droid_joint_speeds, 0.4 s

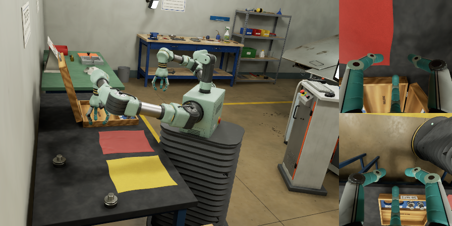R joints 119 60 -95 108 -118 131 77, 419 -333 151, 0 0 -100, -25 97 0, 50, tips 0 -33 147, 28 16 146, -29 17 147. L joints 110 47 -98 94 -119 119 80, 518 292 97, 3 4 -100, 28 96 4, 62, tips 0 39 146, 33 -19 146, -34 -19 147. Torso joints 247. Base. Camera -331 1560 761, 31 -88 -36, -92 -37 10

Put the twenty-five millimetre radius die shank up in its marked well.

[0.00, 0.00, 0.00, 0.00, 0.00, 0.00, 0.00, 0.65, 0.000, 0.000, 0.000, 0.000, 0.000, 0.000, 0.000, 0.000, 0.000, 0.13, 0.39, -0.20, -0.40, -0.11, 0.08, -0.43, 0.56, 0.000, 0.000, 0.000, 0.000, 0.000, 0.000, 0.000, 0.000, 0.000, 0.000, 0.000, 0.000, 0.000]
